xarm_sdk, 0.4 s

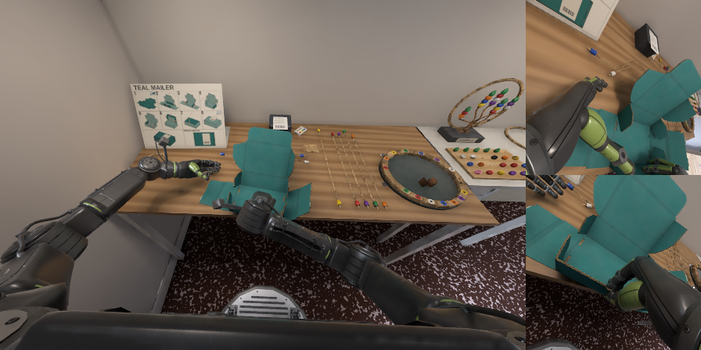R 400 35 846, 3 5 -100, 97 -22 2, 0, tips 14 39 124, 23 51 126, 6 52 125, -10 40 60, -21 40 54. L 548 207 891, -15 -96 -24, -87 1 50, 96, tips 15 32 111, 21 -126 111, 4 -126 112, -12 -126 108, -29 -121 88. Base. Head 2 50. Camera 100 5 1417, 64 2 -77, 4 -100 0
right.set_servo_cartesian([400.0, 35.0, 845.6, 179.0, -3.1, 77.2])
right.set_gripper_position(0)
right.move_thumb(14.4, 39.3, 124.1)
right.move_index(22.9, 51.0, 125.5)
right.move_middle(5.6, 51.7, 124.6)
right.move_ring(-9.6, 39.9, 59.6)
right.move_little(-21.1, 39.8, 54.0)
left.set_servo_cartesian([547.8, 207.4, 890.9, 116.0, -56.1, -30.9])
left.set_gripper_position(850)
left.move_thumb(15.1, 32.3, 110.7)
left.move_index(20.7, -125.8, 110.7)
left.move_middle(3.7, -125.8, 112.3)
left.move_ring(-12.5, -126.1, 108.4)
left.move_little(-29.4, -121.4, 87.9)
base.move(0.0, 0.0, 0.0)
head.move(2.0, 50.0)

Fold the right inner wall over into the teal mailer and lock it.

right.set_servo_cartesian([401.4, 34.9, 845.8, 181.1, -3.0, 77.1])
right.move_thumb(20.6, 74.1, 106.1)
right.move_index(19.2, 34.8, 118.0)
right.move_middle(4.6, 36.8, 115.9)
right.move_ring(-10.1, 41.3, 56.9)
right.move_little(-21.2, 41.1, 51.5)
left.set_servo_cartesian([547.8, 207.3, 891.0, 116.0, -56.1, -30.9])
left.move_thumb(15.3, 31.8, 110.3)
left.move_index(21.1, -124.9, 110.4)
left.move_middle(3.7, -125.9, 112.2)
left.move_ring(-12.4, -126.1, 108.3)
left.move_little(-29.2, -121.6, 87.8)
base.move(0.1, 0.0, 0.0)
